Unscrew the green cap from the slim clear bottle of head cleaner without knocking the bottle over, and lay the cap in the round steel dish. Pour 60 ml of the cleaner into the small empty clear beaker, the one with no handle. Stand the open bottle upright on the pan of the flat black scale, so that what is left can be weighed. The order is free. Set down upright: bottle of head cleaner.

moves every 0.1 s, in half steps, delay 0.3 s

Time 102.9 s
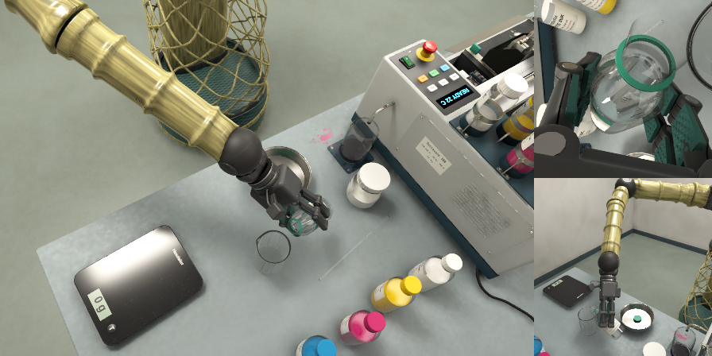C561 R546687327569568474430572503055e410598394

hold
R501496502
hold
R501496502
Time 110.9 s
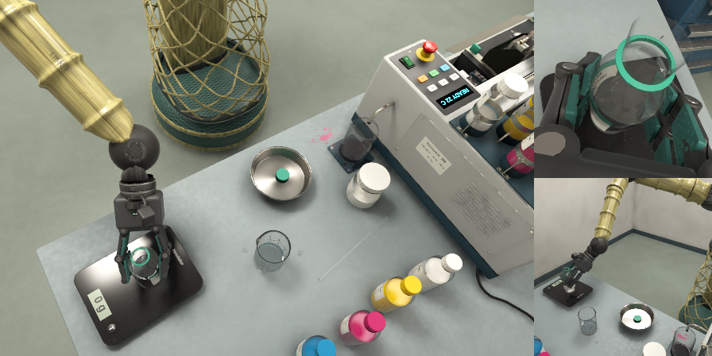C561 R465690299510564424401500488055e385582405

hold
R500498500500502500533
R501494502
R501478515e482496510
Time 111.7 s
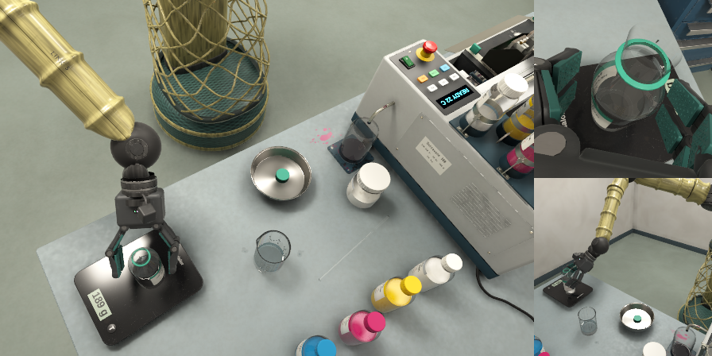C561 R465686302509564424401500489089e382581407

R493420555e446478541
R494424551e452480539
R496432546501500502500e461484534
R497446535e471488527
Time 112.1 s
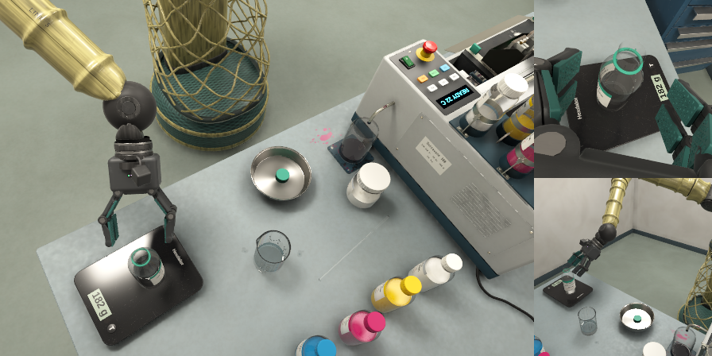C561 R464669313509564424401501489089e371575416

R498462524
R500480513500500500500
hold
hold
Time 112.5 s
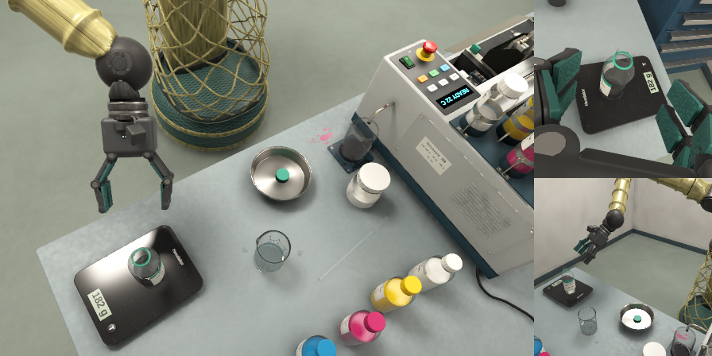C561 R463657321509564424401500488089e364572422

hold
R501498502
hold
R498498501
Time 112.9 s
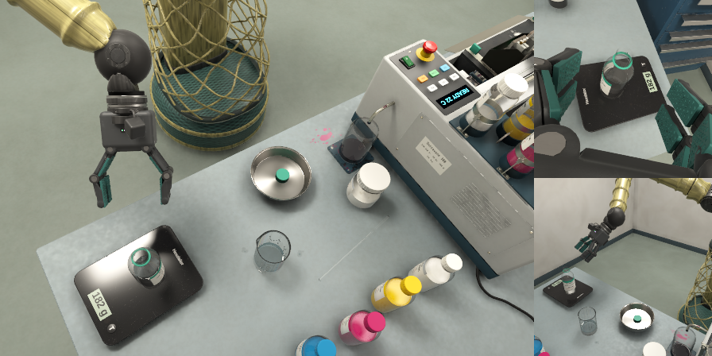C561 R463657321509564424401500488089e363572422

hold
hold
hold
hold
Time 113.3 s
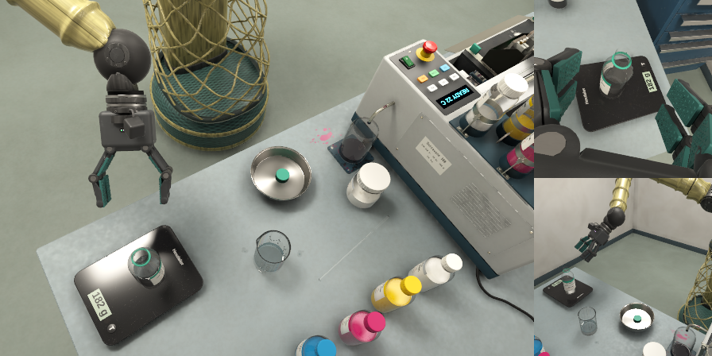C561 R462657321509564424401500488089e363572423

hold
hold
hold
hold
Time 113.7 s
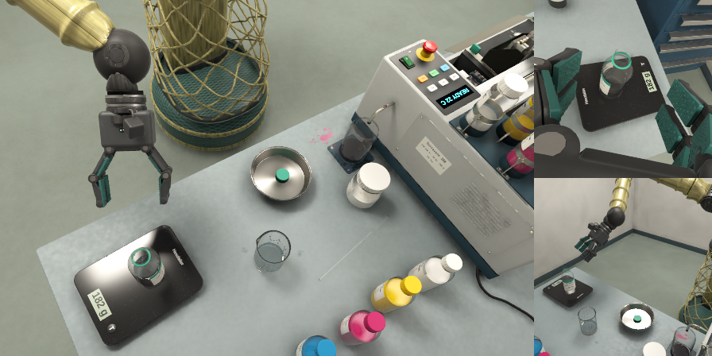C561 R462657321509564424401500488089e363572423

hold
hold
hold
hold
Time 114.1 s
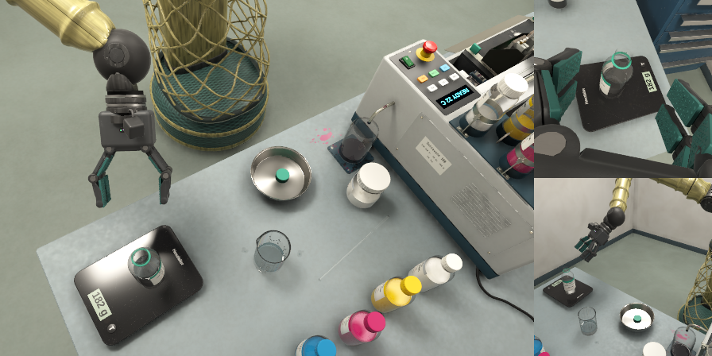C561 R462657321509564424401500488089e363572423

hold
hold
hold
hold
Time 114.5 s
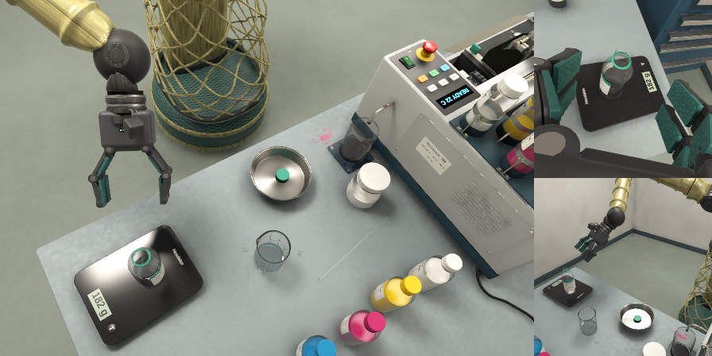C561 R462657321509564424401500488089e363572423

hold
hold
hold
hold
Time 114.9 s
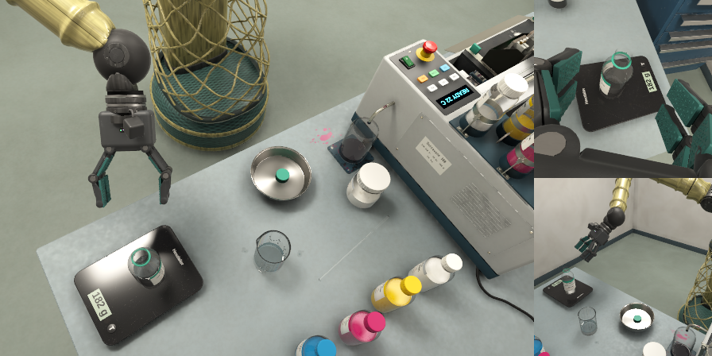C561 R462657321509564424401500488089e363572423

done
